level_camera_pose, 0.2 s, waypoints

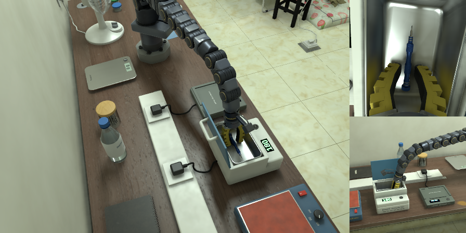R 131 779 540, 9 95 -31, -96 -1 -29, 22. Camera 854, -6 76 64, 100 8 0
R533695385509595469404499471022

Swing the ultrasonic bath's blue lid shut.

R533689385509595469404499471020
